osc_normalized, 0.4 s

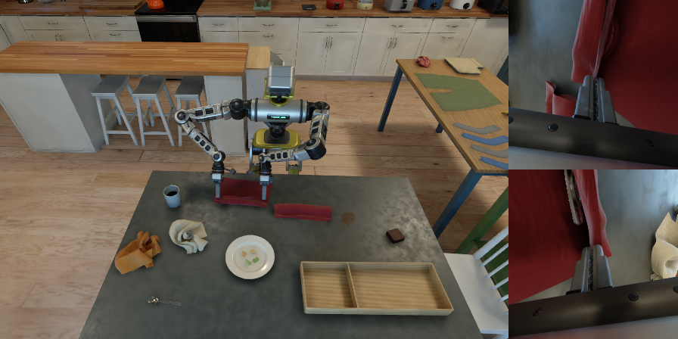R 387 -304 24, 62 1 -79, 79 1 62, 2. L 386 -56 25, 63 0 -78, -78 -1 -63, 2. Base. Camera 1450 -19 1210, -73 -6 -68, -7 100 -1

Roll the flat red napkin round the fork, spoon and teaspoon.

[0.003, 0.023, 0.015, 0.018, -0.012, 0.013, 0.95, 0.000, -0.010, 0.007, -0.013, -0.004, -0.008, 0.94, 0.000, 0.000, 0.000]
